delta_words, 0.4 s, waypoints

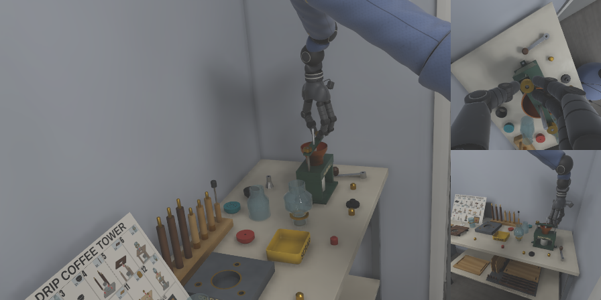R 240 632 1646, 1 100 0, 54 -1 -84, 23, tips 0 -23 177, 15 21 178, -15 23 178. Base. Camera 1620, -5 37 93, 99 13 0

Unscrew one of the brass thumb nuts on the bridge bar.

R right 1 down 1 cw 29 close 3t500500500i500501500m500494500 B500500500
